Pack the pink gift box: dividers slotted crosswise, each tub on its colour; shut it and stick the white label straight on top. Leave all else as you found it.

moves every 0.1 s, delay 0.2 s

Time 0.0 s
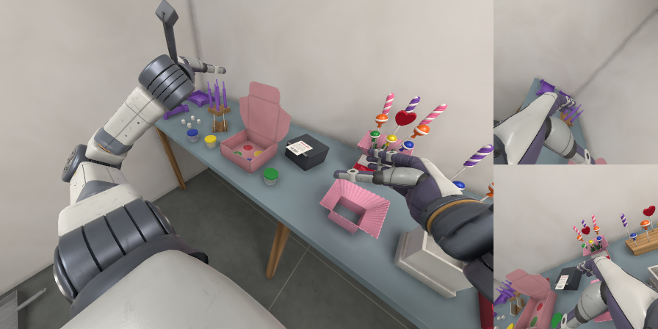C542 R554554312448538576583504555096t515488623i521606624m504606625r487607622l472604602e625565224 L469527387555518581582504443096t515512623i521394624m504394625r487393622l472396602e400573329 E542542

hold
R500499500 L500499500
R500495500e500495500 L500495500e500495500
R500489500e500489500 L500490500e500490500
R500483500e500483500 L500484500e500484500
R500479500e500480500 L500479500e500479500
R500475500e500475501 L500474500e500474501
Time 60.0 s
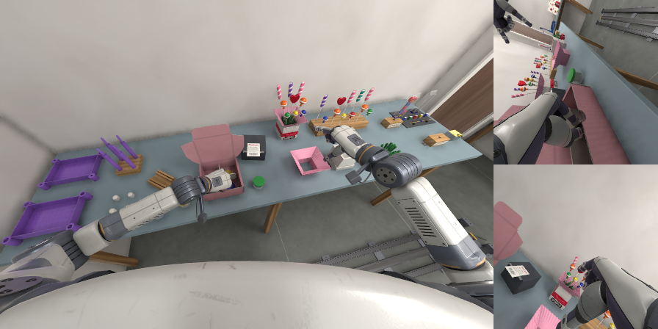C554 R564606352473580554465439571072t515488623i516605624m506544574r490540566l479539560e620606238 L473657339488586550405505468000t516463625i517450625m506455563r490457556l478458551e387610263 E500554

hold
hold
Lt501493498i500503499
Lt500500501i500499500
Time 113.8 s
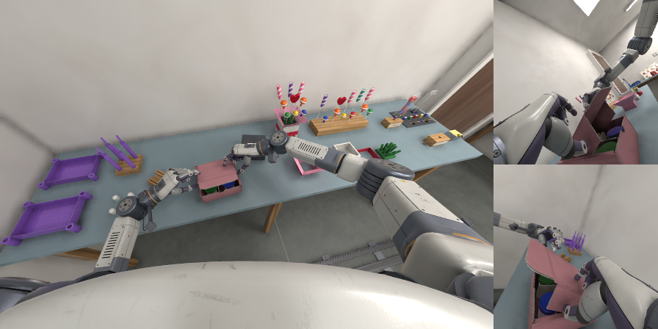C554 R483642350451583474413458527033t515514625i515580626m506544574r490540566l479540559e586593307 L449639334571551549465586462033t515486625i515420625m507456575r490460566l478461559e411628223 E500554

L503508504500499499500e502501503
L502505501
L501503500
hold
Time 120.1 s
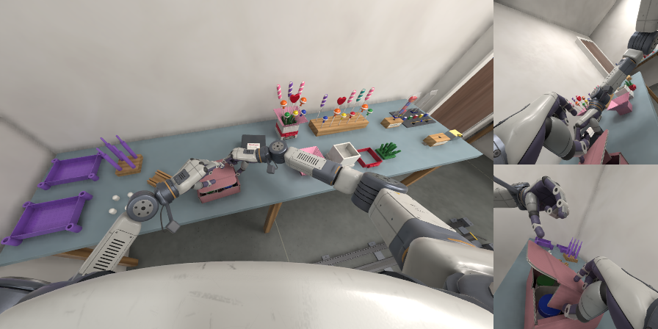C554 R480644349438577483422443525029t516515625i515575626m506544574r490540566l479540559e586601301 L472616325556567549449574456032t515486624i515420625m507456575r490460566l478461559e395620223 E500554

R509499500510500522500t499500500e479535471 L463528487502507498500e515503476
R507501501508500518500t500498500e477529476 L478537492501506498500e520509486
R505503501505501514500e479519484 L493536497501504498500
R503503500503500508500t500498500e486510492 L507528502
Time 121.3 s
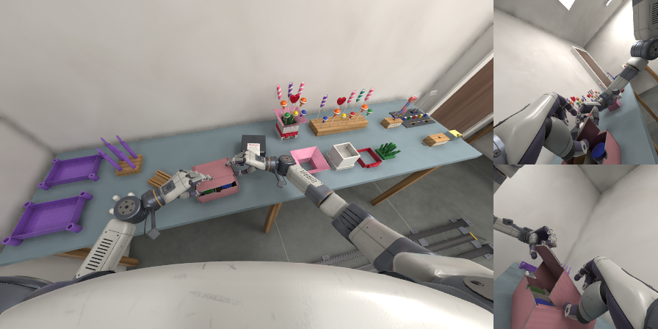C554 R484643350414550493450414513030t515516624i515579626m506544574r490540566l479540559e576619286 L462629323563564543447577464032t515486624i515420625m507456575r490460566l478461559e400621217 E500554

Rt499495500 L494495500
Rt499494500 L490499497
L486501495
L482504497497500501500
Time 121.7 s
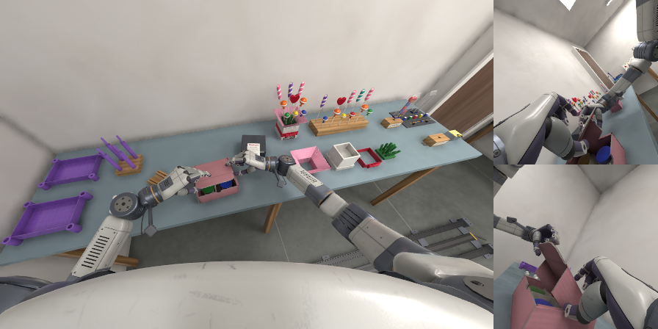C554 R484643350413550493450414513030t516516624i515579626m506544574r490540566l479540559e576619286 L461626324563564543447577464032t515486624i515420625m507456575r490460566l478461559e398620218 E500554

L481506501493499502500
R500502500t499494501 L483510510487498502500
Rt499493501 L486514519483497503500e472485524
L488518527479496504500e469483536
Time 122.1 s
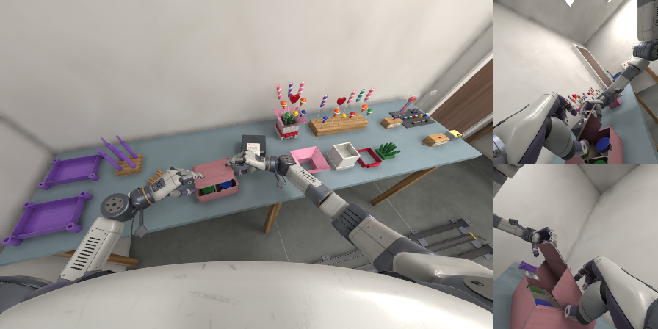C554 R484643350413550493450414512031t515515624i515579626m506544574r490540566l479540559e576619286 L454627323562567540446574459032t515486624i515420625m507456575r490460566l478461559e396618217 E500554

L489521532477496504500e471483543
Rt498492500 L492521531477495503500
L494520528480495503500
L498516521484496503500
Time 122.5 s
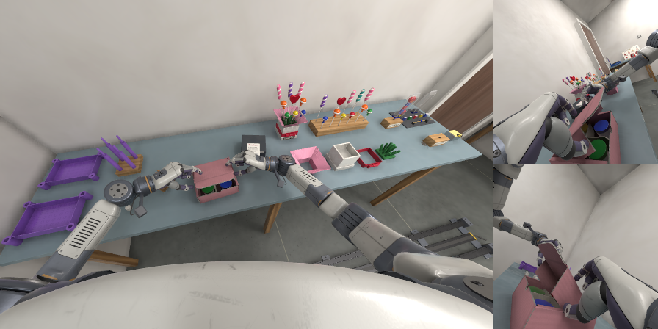C554 R484643350413550493450414512031t515516625i515579626m506544574r490540566l479540559e576619286 L450635332558579523446557438032t515486624i515420625m507456575r490460566l478461559e385612229 E500554

Rt498491499 L500513515489498502500
L502509508494499501500
Rt498491499 L503506504
Rt498491500
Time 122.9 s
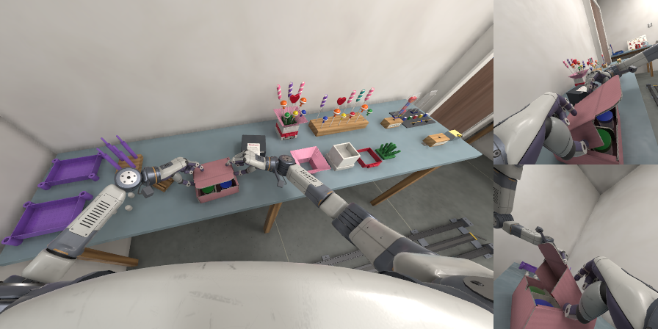C554 R484643350413550493450414513031t515515624i515579626m506544574r490540566l479540559e576619286 L448641339555583509447543426032t515486624i515420625m507456575r490460566l478461559e382610241 E500554

Rt498491500
L501500500
Rt498491500
hold
Rt498490500
hold
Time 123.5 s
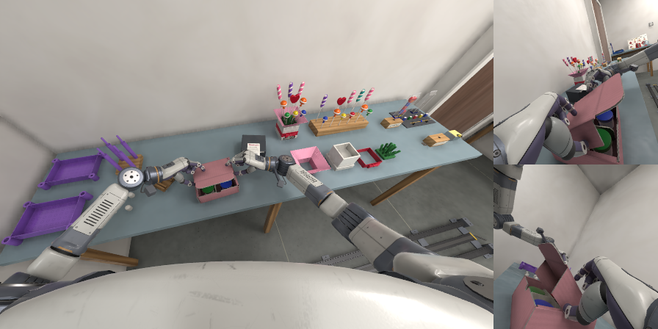C554 R484643350413550493450414513032t515515624i515579626m506544574r490540566l479540559e576619286 L449642340554583509448542426033t515486624i515420625m507456575r490460566l478461559e382610243 E500554

hold
Lt501499500
Rt498490501 L501500501
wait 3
L501501501
L502501502
Rt498489500 L504502503
Rt498489499 L506503503500499500500t501498500
L507505503
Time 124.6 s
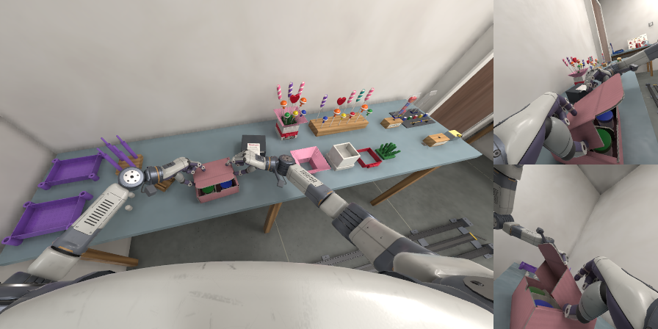C554 R484642350413550493450414512032t515515625i515579626m506544574r490540566l479540559e576619286 L450642340554583509447542426033t515487624i515420625m507456575r490460566l478461559e383610243 E500554

L506506502501498500500t501497500
L504507502
L502507501501498500500t501496500
L501506501
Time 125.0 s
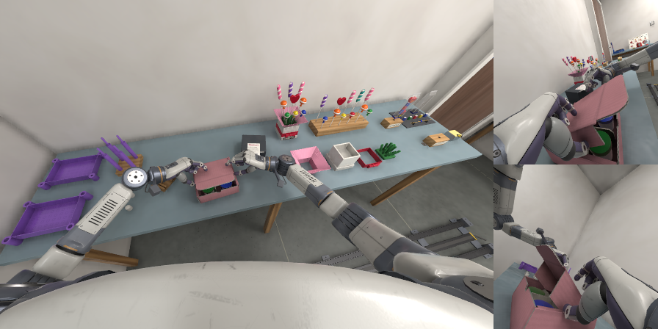C554 R484642350413550493450414512032t515514624i515579626m506544574r490540566l479540559e576619286 L452643341554584509448542425034t515488624i515420625m507456575r490460566l478461559e384611244 E500554

L501505500t501496500
Rt499490500 Lt501496500i499501501
hold
Li499502501
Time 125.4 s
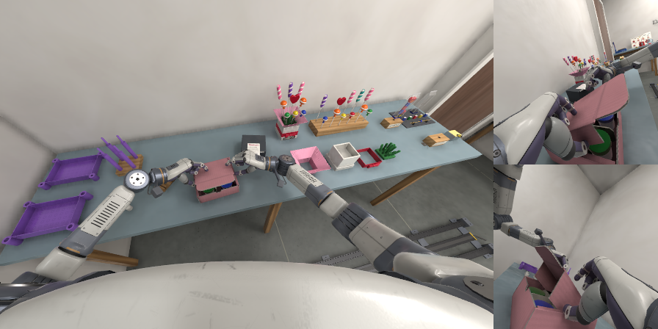C554 R484642350413550493450414512032t514514624i515579626m506544574r490540566l479540559e576619287 L452644341554583511449543425034t515487624i516419625m507456575r490460566l478461559e385612243 E500554

Li499503500
hold
Lt501496500i500503500
R501502501t500490500
R502500501 Li500503500
R504497502
R507492503 Li500504500
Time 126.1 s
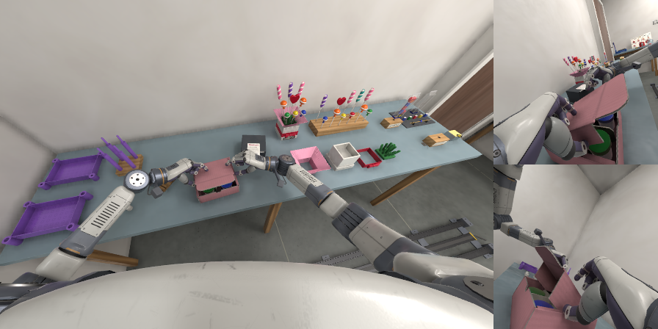C554 R484642350413550493450414512033t515513624i515579626m506544574r490540566l479540559e576619287 L452644341554583511450543425033t515486624i515419625m507456575r490460566l478461559e385612243 E500554

R510485503500500499500t500494500
R508475501501501498500t500504500
R504468497502502496500t501508500
R496464490504503493500t501508500e530488499
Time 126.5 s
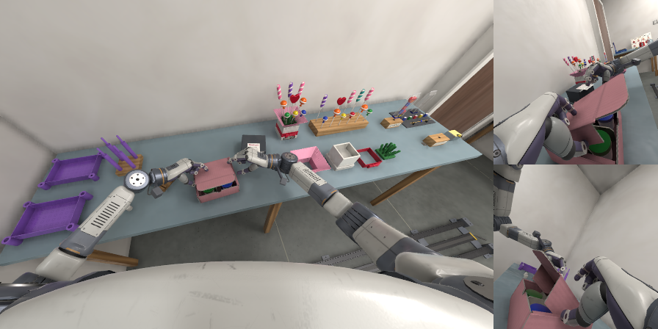C554 R486638350414550493449415512041t515505624i515579626m506544574r490540566l479540559e579618286 L452644341554583511450543425033t515486624i515419625m507456575r490460566l478461559e385612243 E500554

R486463483506504490500t500505500e532483503 Lt501495500i500505500
R477466475507504488500e529480506
R470471469506504489500e521479510
R466479466505504491500e513478515
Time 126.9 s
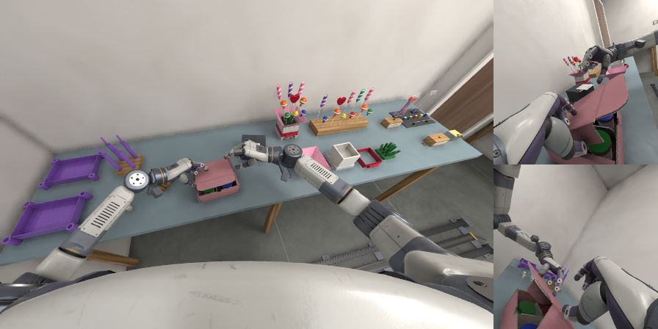C554 R484625346420559500441420510033t515513624i515579626m506544574r490540566l479540559e589614286 L452644341554583511450543425033t515486624i515419625m507456575r490460566l478461559e384612243 E500554

R464487465504503494500e505479519
R466494467e498483520
R469499471e493487518 Li500506500
R476503477e491492514
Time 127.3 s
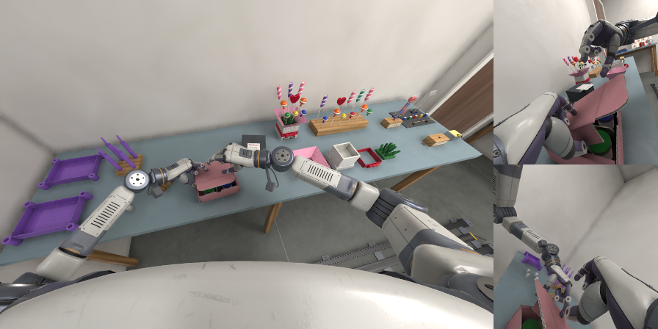C554 R472618333427568508433427507033t515514624i515579626m506544574r490540566l479540559e595605292 L452644341554583511450543425033t515486625i515419626m507456575r490460566l478461559e385612243 E500554

R483504484e492496509
R490504491e495499504
Re497500502
R499501500 Li500506499
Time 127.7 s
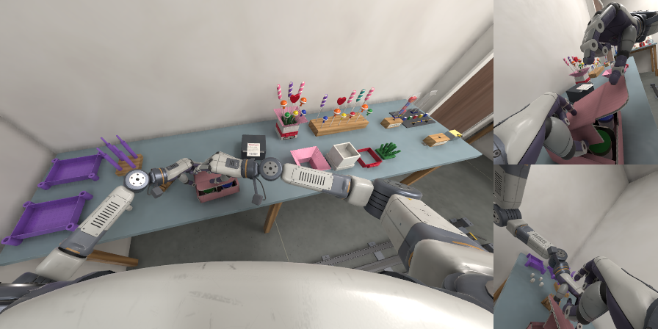C554 R463619325427568508433427508033t515514624i515579626m506544574r490540566l479540559e593601297 L452644341554583511450543425033t515486625i515420626m507456575r490460566l478461559e385612243 E500554

Li500507499
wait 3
R500501501
hold
Li500507500
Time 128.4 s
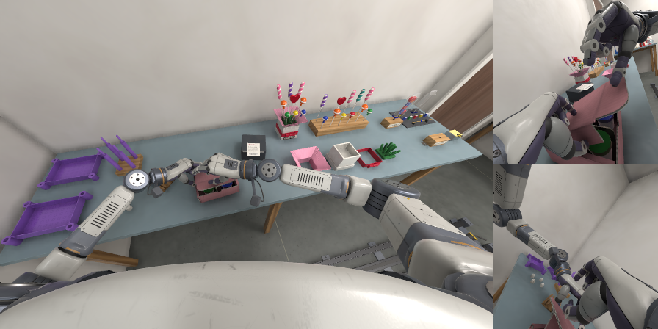C554 R462619324427568508433426507033t515514624i515579626m506544574r490540566l479540559e592601298 L452644341554583511450543425033t515486625i515420625m507456575r490460566l478461559e384612243 E500554

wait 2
R500502500
R501505499
R502509498 L500503500
R502512496 Li501508500
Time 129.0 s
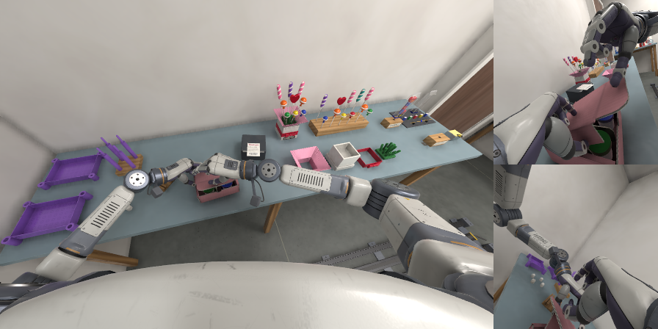C554 R462619324427568508433426507033t515514624i515579626m506544574r490540566l479540559e592602297 L452644341554583511450543425033t515486625i515420625m507456575r490460566l478461559e384612243 E500554

R502515496
R502519495 L501503501
R501521497t501498500 Lt501495499
R500523500 Li500507499
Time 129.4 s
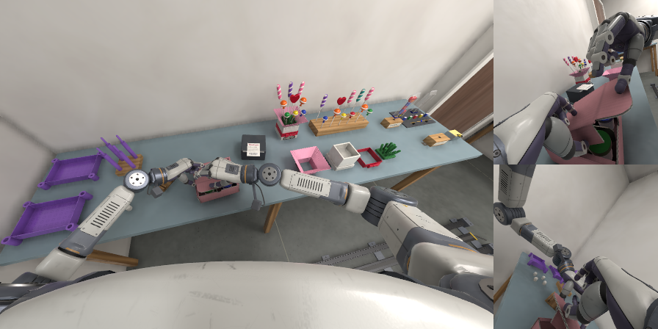C554 R463624323427568508433426507030t514517624i515579626m506544574r490540566l479540559e592606294 L452644341554583511450543425033t515486625i515420626m507456575r490460566l478461559e384612243 E500554

R498522503t502494501
R497522506t502493501 L500503500
R496520509t502491501 L500503500500501501500t501494500
R495519513t501490501 L499503500500502502500
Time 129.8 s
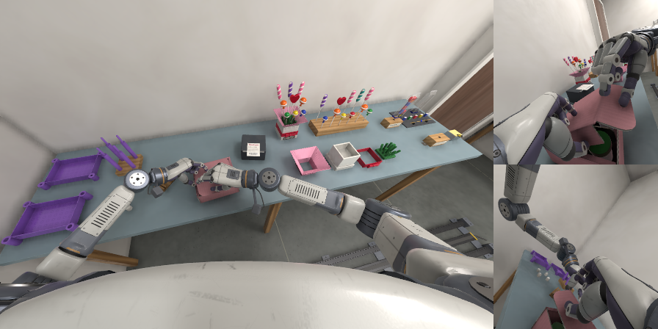C554 R463631323427568508433426507027t514520624i515579626m506544574r490540566l479540559e590612288 L452644341554583511450543425033t515487624i515421625m507456575r490460566l478461559e384612243 E500554

R495515514t499490501 L498503502501506503500t501493500
R496511514t497491500 L497502503502511504500
R497507512t496493500 L496503505503517505500
R498505509 L494503505505520505500
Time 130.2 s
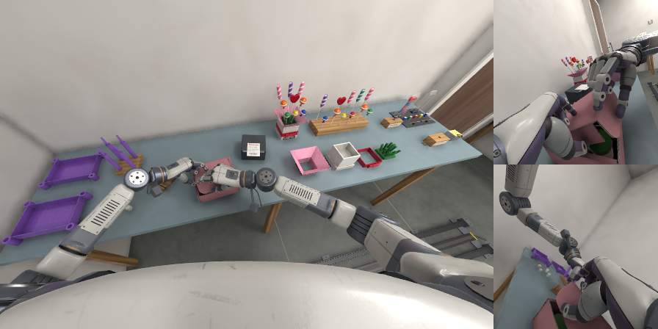C554 R462637327427568508433426507033t519513625i515579626m506544574r490540566l479540559e585617285 L452644341553584510445543428032t516485624i515420625m507456575r490460566l478461559e384612244 E500554

Rt495498500 L493504504508518502500t500497500
Rt495499500 L493504502510515498500t499499500
Rt494501499 L493504500511510493500t499503500
R499500501t494502499 L494504499510505491500t499505500
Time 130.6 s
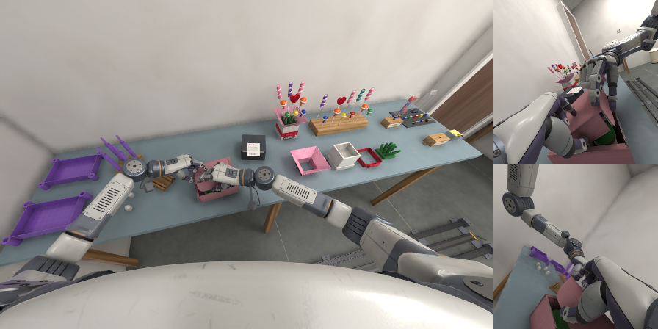C554 R461638329427568508433427508037t518509625i515579626m506544574r490540566l479540559e582618284 L450644343552585506429546446027t516481624i515421625m507456575r490460566l478461559e386612251 E500554

L495503498507501491500i501505500
Rt495504499 L497502498505500493500
Lt500504500i501501500
Rt497506500 Lt500505500i501500500
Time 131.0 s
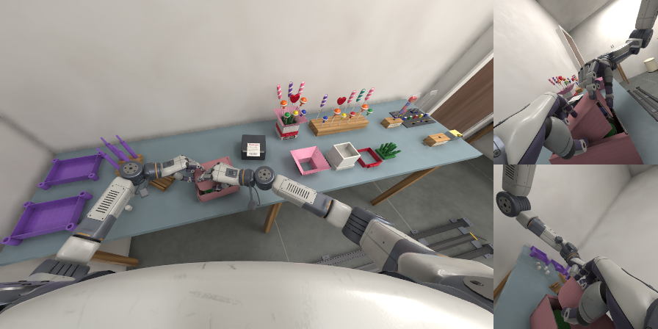C554 R461638329427568508433427508038t515509624i515579626m506544574r490540566l479540559e582618284 L448644343561578512432560457027t515483624i515425625m507456575r490460566l478461559e390616250 E500554

Rt497506500 L500503500i500499500
Rt497507500 Lt500506501i500498501
Rt497508500 Li500498501
R499501501500500499500 Lt500507501i500497501
R499501502500500497500t498509499i500499499 Li500498500
R498503502500502495500 Lt500508500
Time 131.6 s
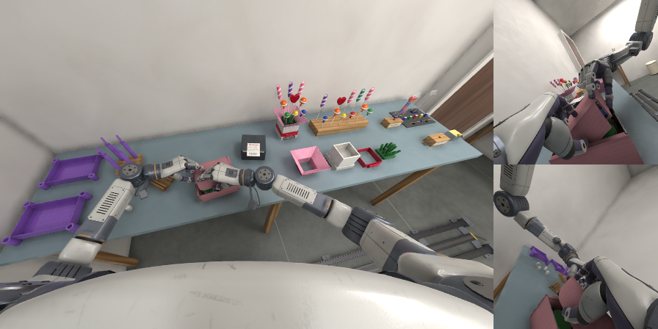C554 R461638329427568508433427508036t514510624i515580626m506544574r490540566l479540559e582618284 L448644343563577513433562458028t515483624i515423626m507456575r490460566l478461559e391617249 E500554

R496505503499503492500t498509499e507475527
R495507503498504490500t498509499i500497500e507465537 Lt500508500
R496506504498504490500e505458542 Lt501508500
R492503500498503493500t498509499r499499501e499448547
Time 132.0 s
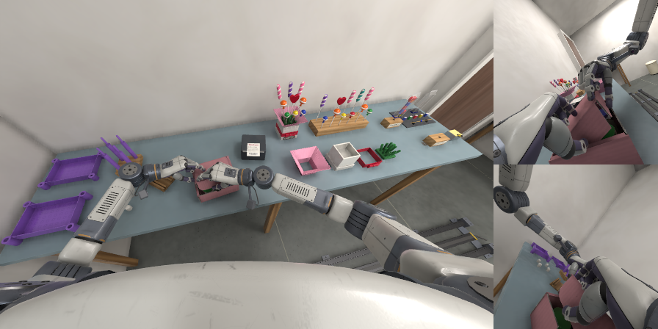C554 R460639330431572509429430510036t514512624i515582625m506544574r490541565l479540559e583614289 L448644343563577513433562458030t514484624i515421626m507456575r490460566l478461559e391617250 E500554

R495505502498504492500i500494501e491434553 Lt502508501
R497510504498505489500t498510499
R500513506498506487500i501494501
R500511506498505489500t497511499i501492500
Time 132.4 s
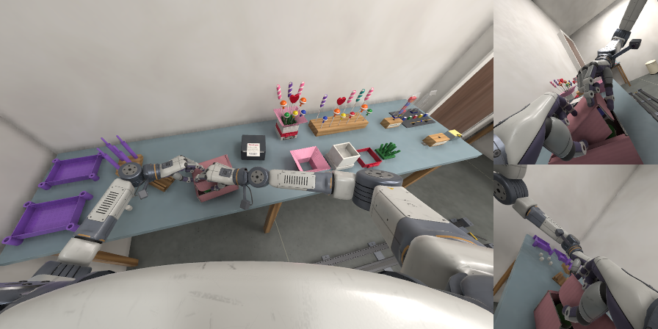C554 R459640330439578510423438515036t514512624i514582625m506544574r490540566l479540559e584596306 L448644343562577514433561458032t514486624i515421626m507456575r490460566l478461559e391617250 E500554

R500508506499504492500t497511499i501491500r501500500 Lt504507500
R500506505i501490500
Rt498512499i501489500 Lt505507500
Rt497513499i500488500
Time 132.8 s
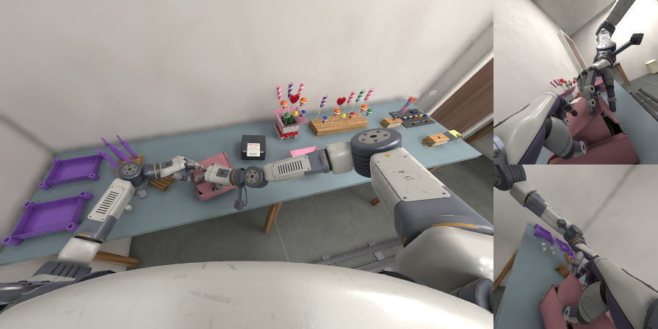C554 R459643330449585512417448521037t515512624i515584625m506544574r490540566l479540559e576576318 L448644343562577514433562458032t513486625i515421626m507456575r490460566l478461559e391617250 E500554

Ri500487500 Lt506507500
Rt497514498i500486499
R500505503499500498500i501485499 Lt507506501
R500504503500499500500i501484499
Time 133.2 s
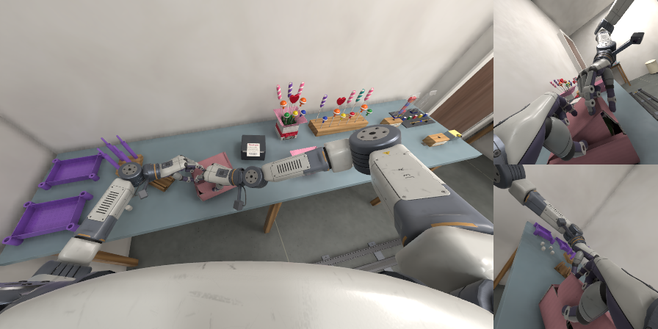C554 R459643331449585513417448521037t515512625i515584625m506544574r490540566l479540559e576576319 L448644343562577514433562459032t513486624i515421626m507456575r490460566l478461559e391617250 E500554

R501502502500497503500t497515498i501484499 L501505499499500499500
R501499501501495506500t497516498i501484499 L501505499t506507501
R501496501501493508500i501484499
R501494502502493509500t499517498i502484499
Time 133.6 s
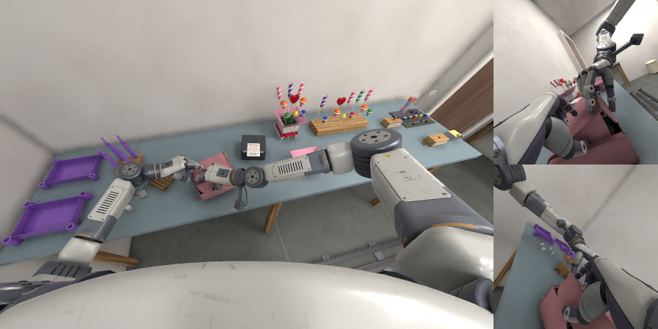C554 R459643330447584513418446520037t515511625i515583625m506544574r490540566l479540559e578579317 L448644343562577514433562459032t515486624i515421626m507456575r490460566l478461559e391617250 E500554

R503496504502495507500t499510498 Lt503508500
R503499505502497505500t499505499i501497500
R500501506501500500500t498502499i500501500 Lt502508500
R496505504499502495500t497499500i499502500
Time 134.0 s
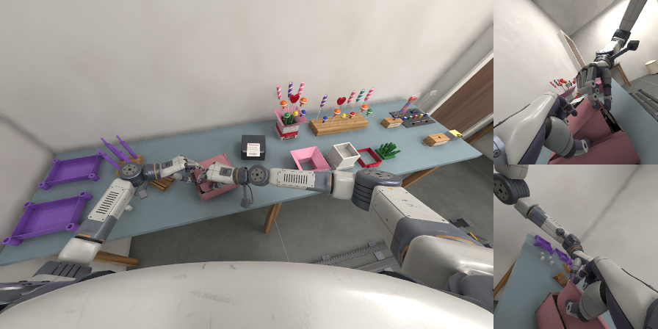C554 R459640330438578509423437512018t515523623i516569625m506544574r490540566l479540559e584601302 L448644343563577514433562458031t517485625i515421626m507456575r490460566l478461559e391617250 E500554

R493506503498504492500t497497500i499504500 Lt501508500
R494508502498505490500t496496500i499505500e479424553 Lt500508500
R497507503498506490500t496495501i499507501e472426546
R500507504499505491500t497495501i500506501 Lt499508500
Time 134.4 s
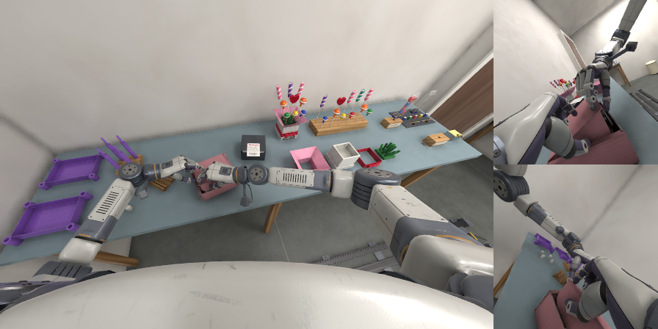C554 R459642331441580509421440514020t516522623i516571625m506544574r490540566l479540559e583596307 L448644343563577513433562458031t518485625i515421626m507456575r490460566l478461559e391617250 E500554

R502506504499504494500t497494501
Rt497495500i500502499 Lt498509500
Rt497496500i500502499
Rt497497500 Lt498509500
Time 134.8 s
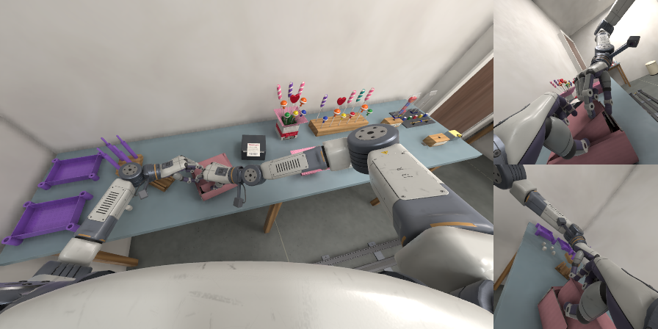C554 R458644332450586511416449520029t515517624i515579626m506544574r490540566l479540559e574574319 L448644343563577513433562458031t517485625i515421626m507456575r490460566l478461559e391617250 E500554

R500502502i500501500 Lt498509500
Ri500499500 Lt497509499
R501502500501499500500
R503502499500497500500
R505503497500495501500t498500500 Lt497509500
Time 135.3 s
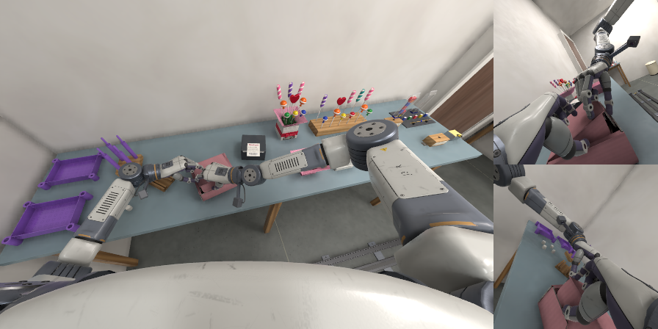C554 R459644332451586511416450521034t515513624i515580625m506544574r490540566l479540559e573573320 L448644343563577513433562458031t517485624i515421626m507456575r490460566l478461559e391617250 E500554

R507505496500494501500
R507509494500494502500t500501500 Lt496510501
R507513495500495502500t502501500
R506518497500497502500i501496501 Lt496510501
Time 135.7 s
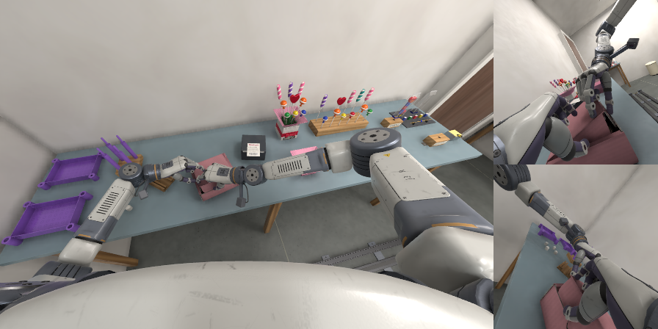C554 R460645331450586509416449516035t513513624i515582625m506544574r490540566l479540559e577578317 L448644343563577513434562458032t516486624i515421626m507456575r490460566l478461559e391617249 E500554

R504522498500498502500t504496501i501495501 Lt496509500
R501525498t504491502
R498527498t505487502i500494500
R496527498t506480503
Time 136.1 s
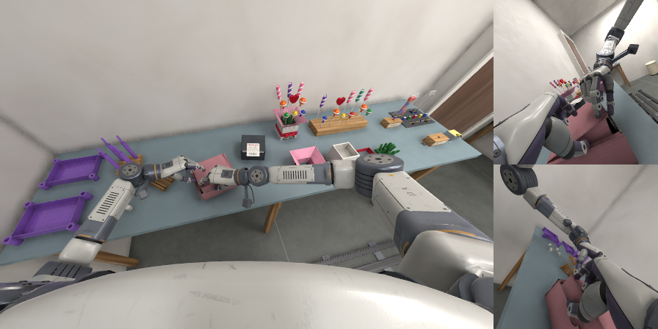C554 R462647331447584508417446512024t512524622i515582626m506544574r490540566l479540559e583592309 L448644343563577513433562458033t514487625i515421626m507456575r490460566l478461559e390617250 E500554

R493527498t506476504
R492526498498499500500t507471505i500494499 Lt500507500
R491525498t507467506i500493499
R496503504499500499500t508463506 L496503504
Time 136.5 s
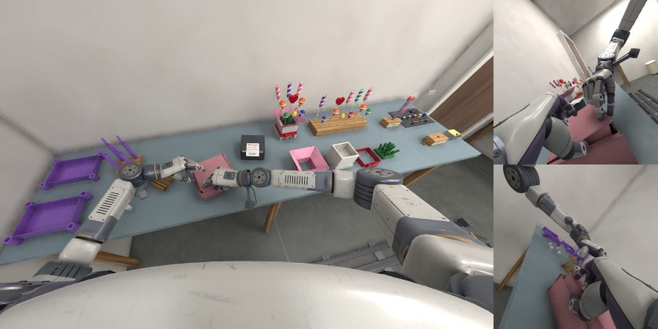C554 R463649331446584509417445511013t513535618i515582626m506544574r490540566l479540559e583599305 L447643343562577514433562458033t513487624i515421626m507456575r490460566l478461559e390617251 E500554

Rt509459506i501492499 Lt501506500
R496504503t510457505
Rt505460501i500502500 Lt500506500
Rt503460500i499505501 L500503501
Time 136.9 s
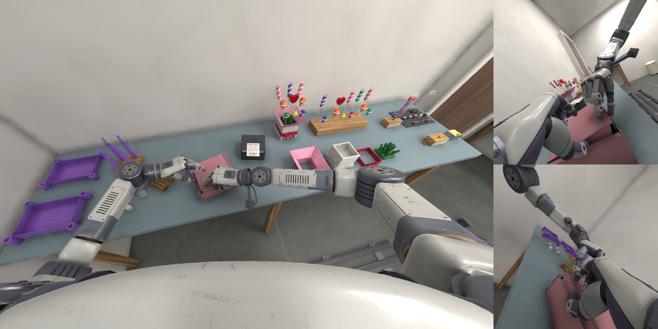C554 R464647332446584510417445511017t519528621i515576625m506544574r490540566l479540559e585596306 L448643343563577513433562458033t515487625i515421626m507456575r490460566l478461559e391617250 E500554

Rt502459498
Rt501458497 Lt500505500
Rt500458496 Lt500504500
R501515498t500459496
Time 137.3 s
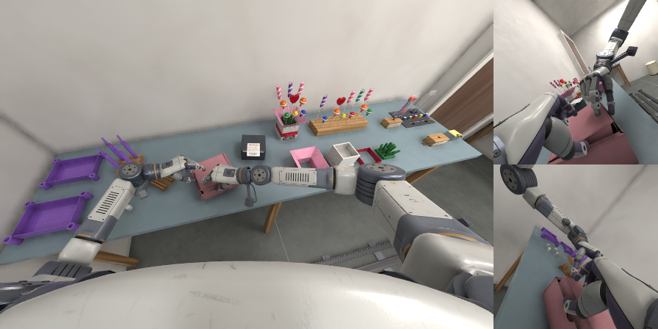C554 R464646332446583510417445511022t520524624i515579625m506544574r490540566l479540559e585595307 L448643343563577513433562458034t515488625i515421626m507456575r490460566l478461559e391617250 E500554

R501514497t499461496 Lt500504500
R501512496t500463497 L499505502t500503500
R501510495t499464497
R501509492498499500500t500467498
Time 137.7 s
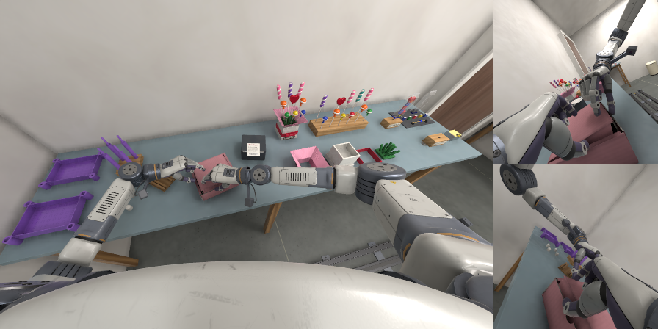C554 R464646332446584509417445511024t520522624i515579626m506544574r490540566l479540559e585595307 L448643343563577513433562458034t515488624i515421626m507456575r490460566l478461559e391617250 E500554

R501509490t500469498 L500505501
R501513490497499500500 Lt499504500
R497509494t498503500 L501504501
R497512497499499500500t496518502 Lt498504500
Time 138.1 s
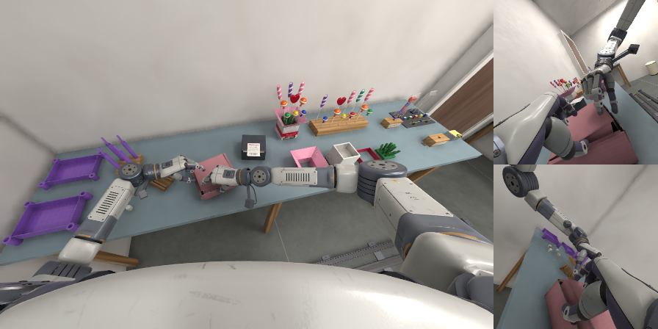C554 R464648329447584508416446511045t518501624i515579626m506544574r490540566l479540559e586594307 L448644343563577513433562458032t516486624i515421626m507456575r490460566l478461559e391617250 E500554

R497516499t497520502 Lt498504500
R498517501i501499500
R499517502t500506500
R499515502
